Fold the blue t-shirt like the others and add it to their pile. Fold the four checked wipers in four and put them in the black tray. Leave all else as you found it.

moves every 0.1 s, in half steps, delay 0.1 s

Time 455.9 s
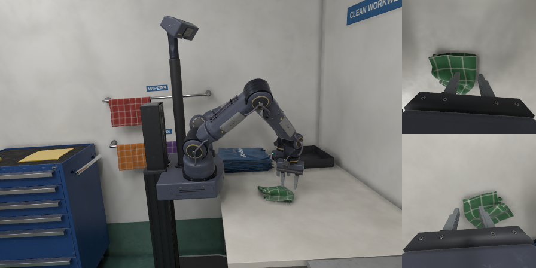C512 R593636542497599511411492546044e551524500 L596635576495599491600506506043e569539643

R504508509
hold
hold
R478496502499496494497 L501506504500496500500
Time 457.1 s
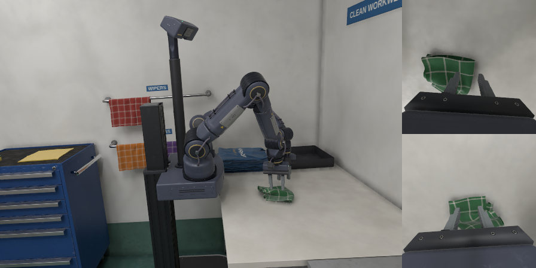C512 R579639548508600505408506538041e548515512 L598642578496600491598505519043e570541642

R460526512 L503520505
R471534509 L501522504
R483538504 L500524502
R492542502 L500528500
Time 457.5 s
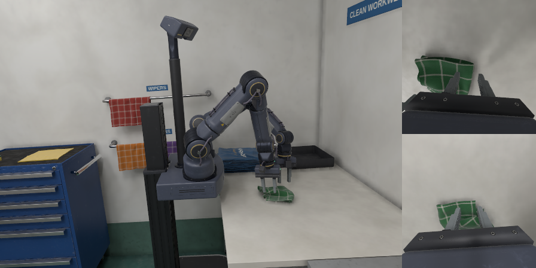C512 R572644550509599504407507537038e550515519 L598646579496600491598505520043e571543642

R496544501 L498530500
R498528500 L498520500
R500508500 L498506500
hold
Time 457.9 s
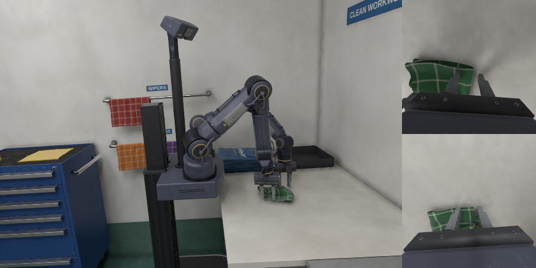C512 R571653550509600504407507537038e555519527 L599652579496600491598505520043e572547641

hold
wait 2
L498498499
hold
hold
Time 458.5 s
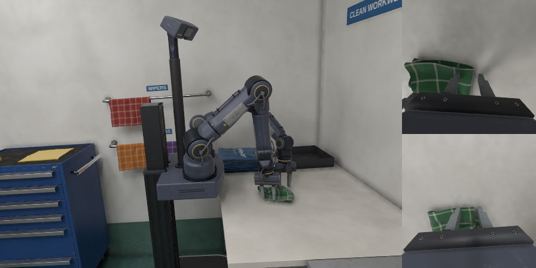C512 R572653550509600504407507537038e555519527 L598652579496600491598505520043e572547641

L498498500
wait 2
L498500500
R498502500 L498502500
R498504500 L498504500
R498504500 L498504499
R498504500 L498504499
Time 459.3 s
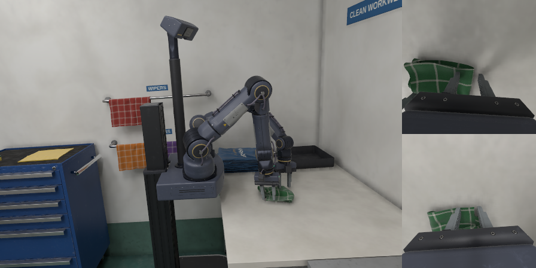C512 R572653550509600504407507537038e555520528 L598653579496600491598505520043e572547640

R498504500 L498504500
R498504500 L498506500
R498504500 L498506500
R498504500 L498504500
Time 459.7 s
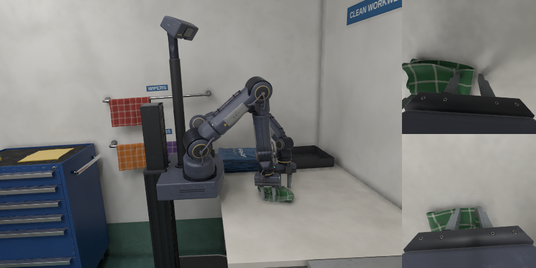C512 R572654550509600504407507537038e556520529 L598654579496600491598505520043e573548640

R498504500 L498504500
R498504500500500500494 L498504499500500500494
R502504500 L496502499
R503504497500500498489 L494500500500500500488
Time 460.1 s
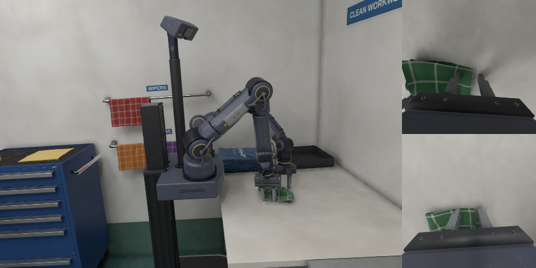C512 R572655550509600504407507537038e557521529 L598655579496600491598506520043e573548640

R505502497 L492502500
R507502496500500498483 L494502500500500500494
R511502495 L493502498
R509502496500500498493 L491502498500500500493
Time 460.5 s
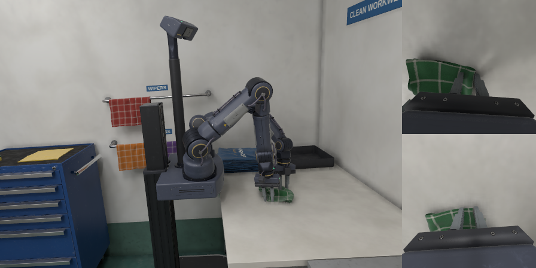C512 R572655550509600504407506537022e557522528 L597655578496599491598506520025e573548639

R511500495 L492502500
R508500498500500498495 L492504500500500498494
R510500498 L492504500
R506500499500500500496 L491504498500500500494
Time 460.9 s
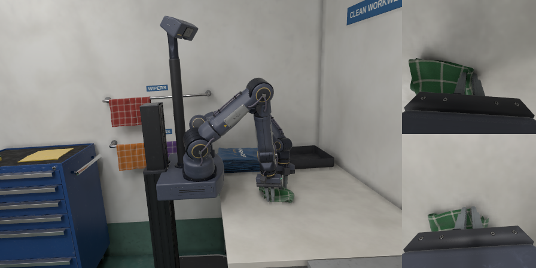C512 R574655549509600504407507537011e557522526 L596655578497599491598505520014e573547639

R508502498 L489504499
R503502497 L489502499500500500494
R503502497 L489504499500500500494
L491504498500500500495
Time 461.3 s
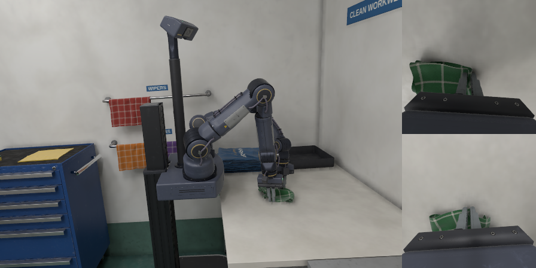C512 R575655549509600504407507537006e557523524 L595655578497600491598505520009e572547639

L494502500500500500495
L496504501500500500495
hold
hold
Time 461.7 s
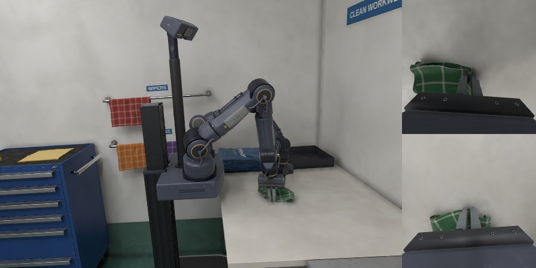C512 R575655549509600504407507537006e557523524 L594655578497600491598505520008e572546639

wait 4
R498500500
Re498496517
R498500500
R498494500e496492516
R496484499e491486498
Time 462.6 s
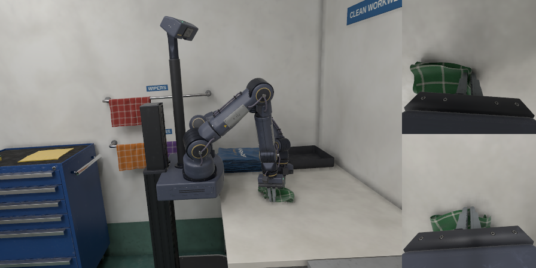C512 R576655549509600504407507537006e557522526 L594655578497600491598505520008e572547639

R494476500500500500495e486484485
R489476499e485484481
R487480499499500496500e486482502
R488486501499500494500e485480531
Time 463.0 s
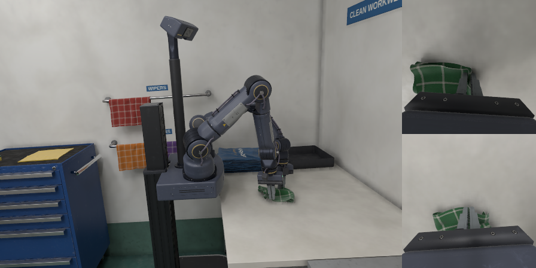C512 R575651548509600504407507537002e554519525 L594655578497600491598505520008e572547639

R485492504496500493500e484480572
R482494503496502491500e476480614
R476494504495502489500e468488647
R474494505495502489500e453504669
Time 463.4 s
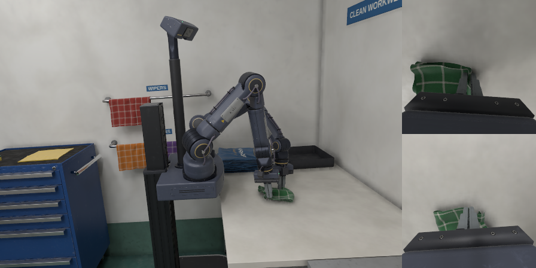C512 R572649548514599502408512538002e550514540 L594655578497600491598505520008e572547639

R474492503495502487500e443520670
R472492503495500487500e441530641
R480494501495500487500
hold
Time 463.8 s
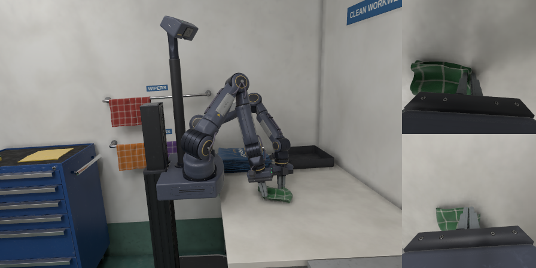C512 R566647549524597498410523538002e536518578 L594655578497599491598505520008e572546639

hold
hold
hold
R488504503500500502500
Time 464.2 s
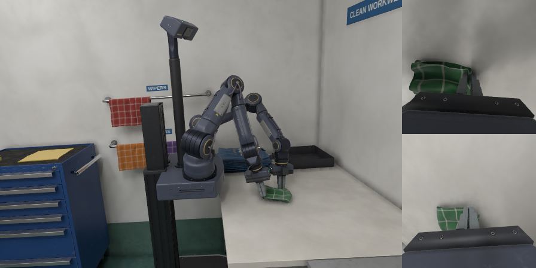C512 R565647549525597497411524538002e535519579 L594655578497600491598505520008e572546639

R481508505501500504500
R476510504503498503500
R478510504503498503500
R486506502
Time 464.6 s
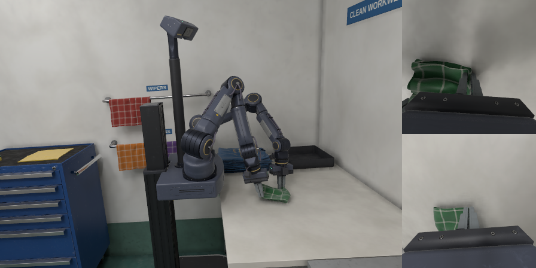C512 R562649550523597498410522537002e536520580 L594655578497600491598505520008e572546639

R494502500500500502500
hold
hold
R502498500500500500510
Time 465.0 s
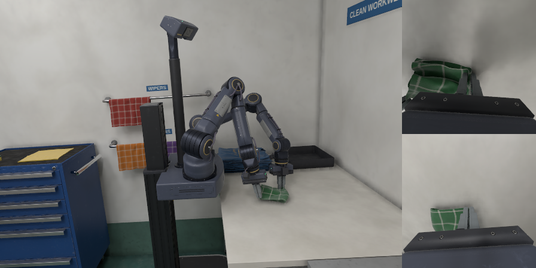C512 R560650550522598499410520537002e536521580 L594655578497600491598505520008e572546639

R507498496500500500521
R509498496
R509496496500500498528
R507496496
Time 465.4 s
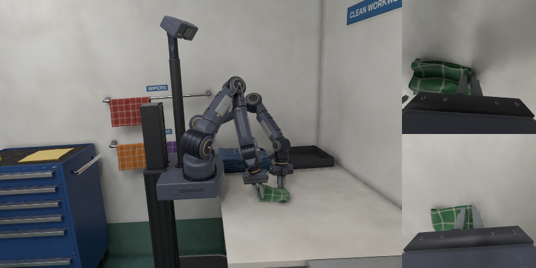C512 R562650550522598499410520537028e538520578 L594655578497600491598505520008e572546639

R507496496
R505498497
R500494498
R494472500
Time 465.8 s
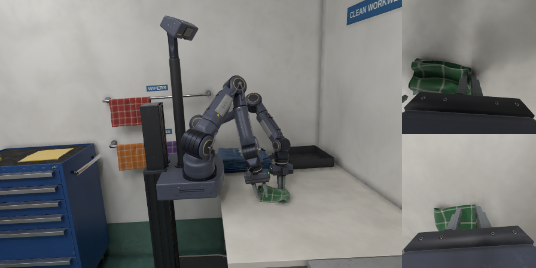C512 R564649549522598499410521538034e538519576 L594655578497600491598505520008e572546639

R488450501500500502500
R488452501501500504500
R496468499503502503503
R506484499504502507500
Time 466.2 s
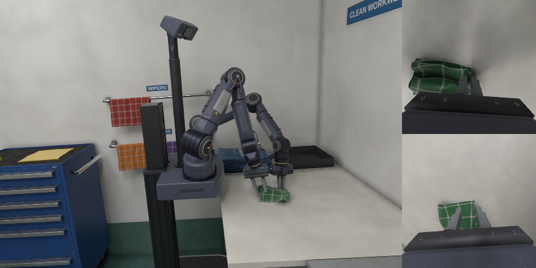C512 R562641549521598500409519538034e535506558 L594655578497600491598505520008e572546639

R517492496506502509500
R530494488508502506503
R540494486509502510500
R550496485510502514500
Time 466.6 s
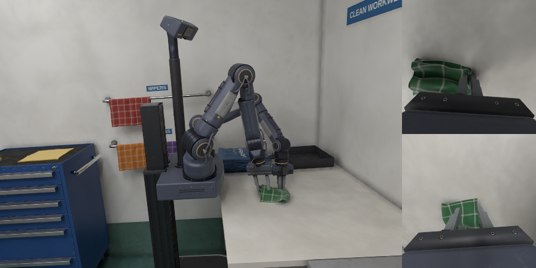C512 R567639548515599503409513540039e542507523 L594655578497600491598505520008e572546639

R556496484512504515500
R555498488512504515500
R551502491510504514500
R546508494505504513503
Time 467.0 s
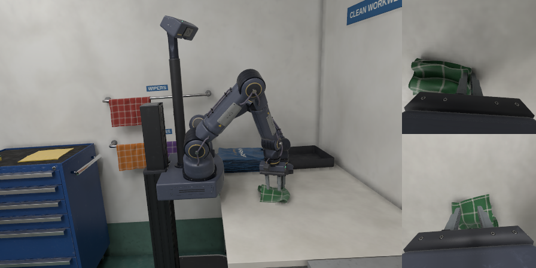C512 R579638545504599511410499543039e546517504 L594655578497600491598505520008e572546639

R547516496501504512500
R541520498499502511500
R524514498500502506500
hold
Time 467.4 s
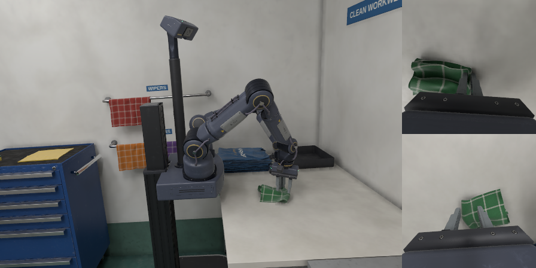C512 R588642544495599512411490545042e553525502 L594655578497600491598505520008e572546639

hold
hold
hold
hold
R501512504500504498500
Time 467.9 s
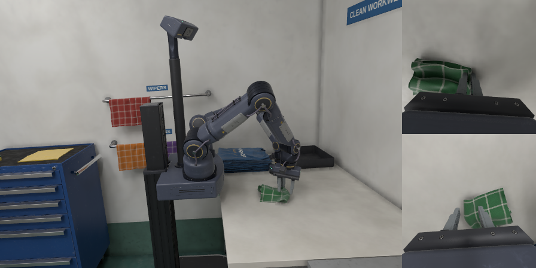C512 R589642543495599512411490545042e552525502 L594655578497600491598505520008e572546639

R506526507499508496500
R507534511499508496500
R507532511499510496500
R506532507499510494500
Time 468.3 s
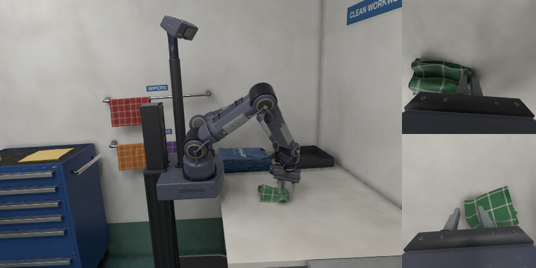C512 R590646545498599512413492549042e555527504 L594655578497600491598505520008e572546639

R506528507499510494500
R501518506
hold
hold
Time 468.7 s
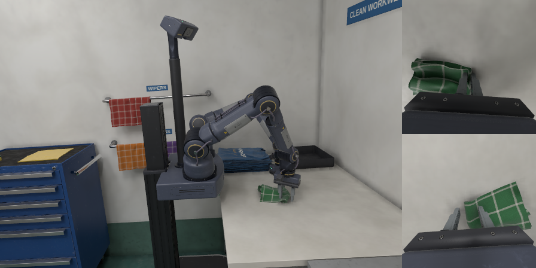C512 R591652546501599511416495555042e559530508 L594655578497600491598505520008e572546639

hold
R500500500
R500502500
R498504500
R498504500
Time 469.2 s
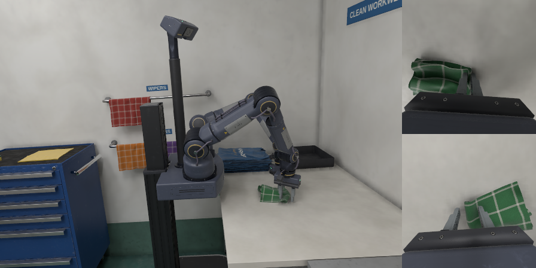C512 R591653546501599511416495555042e559530509 L594655578497600491598505520008e572546639

R499504502
R499504502
R498504500
R498504500
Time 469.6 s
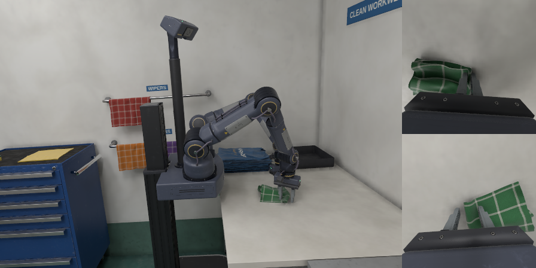C512 R591654546501599511416495554042e560531509 L594655578497600491598505520008e572546639

R498504500
hold
R498504500500500500493
R497504503
R493502504500500500487
R491502504
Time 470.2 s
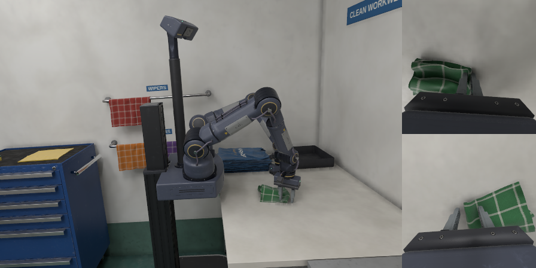C512 R591654547501599511416494554040e560531509 L594655578497600491598505520008e572546639

R493504504500500498484
R495504503
R493504504500500500493
R493502504
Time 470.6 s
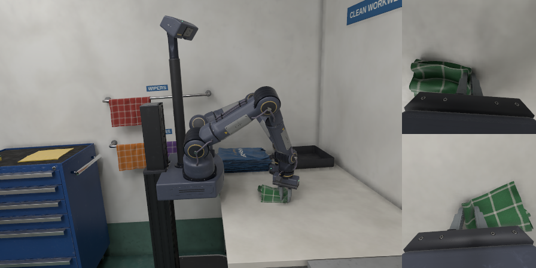C512 R590654548501599511416495554018e560530510 L594655578497600491598505520008e572546639

R492504502500500500494
R491504504
R491504504500500500493
R491502504
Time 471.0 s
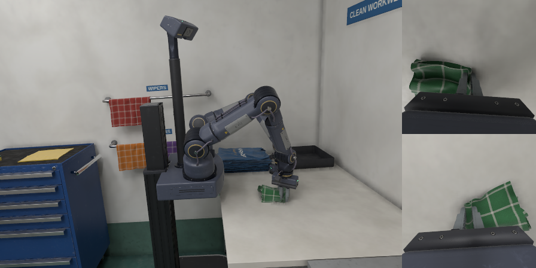C512 R589654548501599511416495554012e560530511 L594655578497600491598505520008e572546639

R491504504500500500494
R493504504500500500494
R493504504500500500494
hold
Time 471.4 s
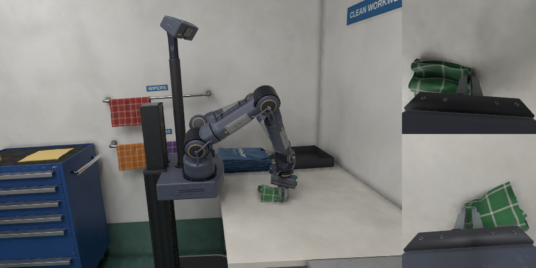C512 R588654549501599511416495555012e559529511 L594655578497600491598505520008e572546639

R494502501
hold
hold
R496504501
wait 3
R495486497500490500500 L494484500500504500500
R496468493500478500500 L490466501500508500500
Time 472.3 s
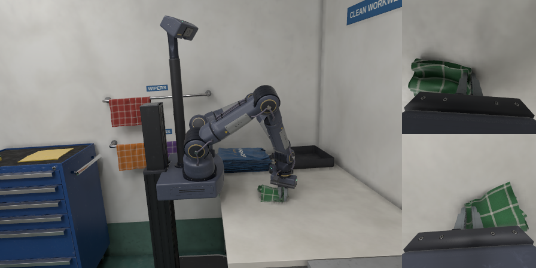C512 R588653549501599511415495552012e559529511 L594654578496600491598505519007e572546639

R496456493500474500500 L490454501500510500500
R497452497500472500500 L490452502500510500500
R500450498500472500500 L491450504500510500500
R500452500500474500500 L491450506500510498500
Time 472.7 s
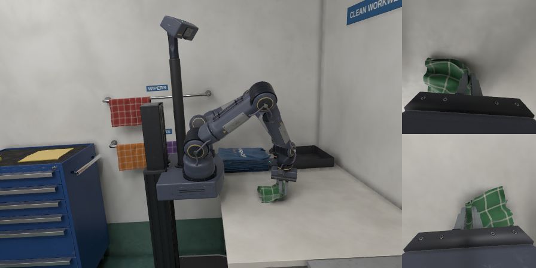C512 R588644547499599511406495534012e554525505 L592644578496600491599505512007e569539642

R502450500499476496500 L492448508499510496500
R501448504497476495500 L490448509499510494500
R501448506496476493500 L490448511500510494500
R502448508498478492500 L490448511500510494500e478470520
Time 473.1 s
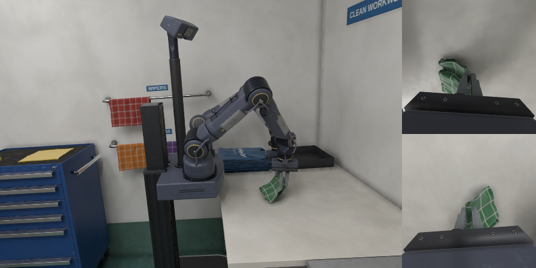C512 R589633548501600510401499516011e548519503 L591633580499600491600501505007e565531646

R501448506498478492500 L493448512500510492500e479472522
R502448508498480492500 L497448513500510492500
R505448511498488490500 L502448514501504489500
R508448514498496486500 L506448517500500485500
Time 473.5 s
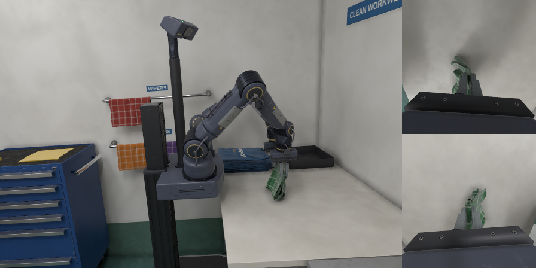C512 R590621549506599509400506502011e542513503 L590621583505599491600494499007e559524650

R510450516500502485500 L509450518500500485500
R515450519500502485500 L514450521500500485500
R518452520498502486500 L518452520500498485500
R516454521498502486500 L520454520498498486500
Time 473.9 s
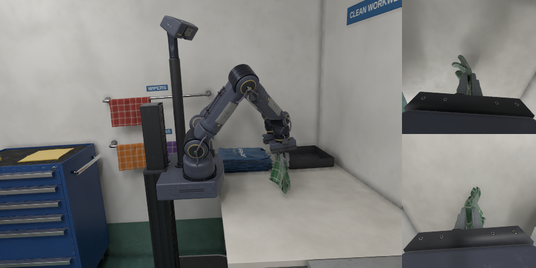C512 R593611553516598508401516503011e536508505 L593611587516598491599484499007e552516653

R510470514499502490500 L512470513499500490500
hold
L498498500
R498500499
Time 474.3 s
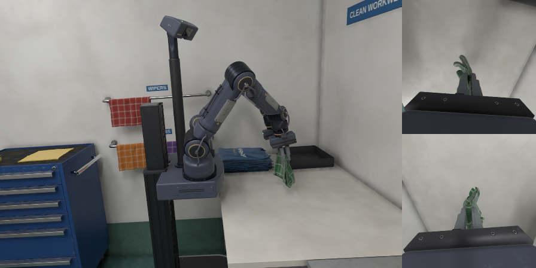C512 R594607555521598508402521504011e535506506 L595607589521597491598479499007e549514655

hold
hold
hold
hold
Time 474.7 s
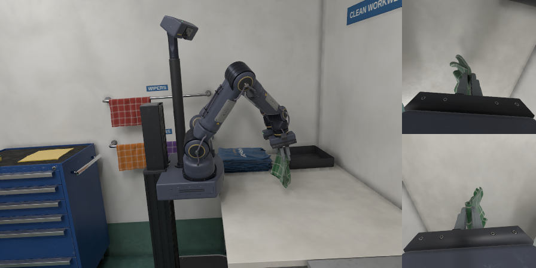C512 R594607555521598508402520504011e535506506 L595607589521597491598479500007e549514655

hold
hold
R498498500
hold
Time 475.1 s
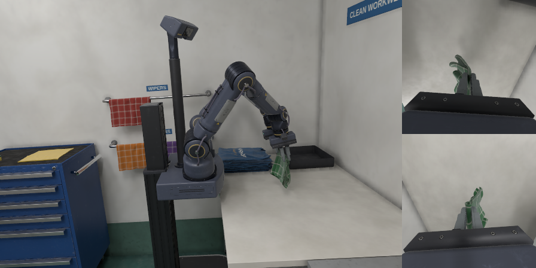C512 R594607555521598508402520504011e535506506 L595607589521597491598479500007e549514655

hold
hold
hold
hold
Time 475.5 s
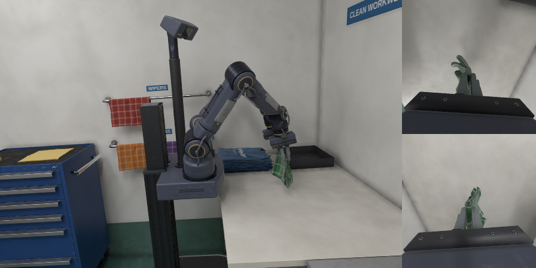C512 R594607555521598508402520504011e535506506 L595607589521597491598479500007e549514655

hold
hold
hold
hold
